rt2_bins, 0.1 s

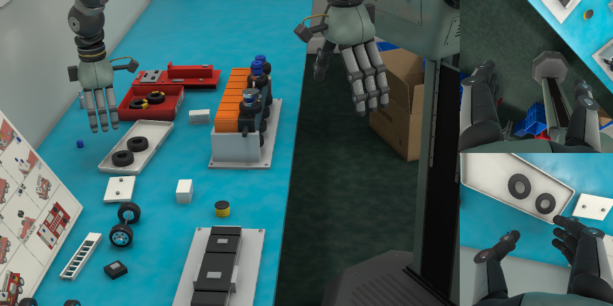R 696 -305 113, 0 0 -100, 24 97 0, 57, tips 0 -38 145, 23 36 146, 0 37 147, -23 35 146. L 424 247 316, -1 -1 -100, 0 -100 1, 126, tips 0 76 145, 23 -74 147, 0 -74 147, -23 -74 147. Base. Camera 1066 1140 808, -37 -79 -49, -88 46 -7

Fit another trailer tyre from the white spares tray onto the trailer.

0 127 128 128 128 128 128 140 128 128 128 128 128 128 128 128 128 128 128 128 127 128 128 128 128 128 0 128 128 128 128 128 128 128 128 128 128 128 128 128 128 129
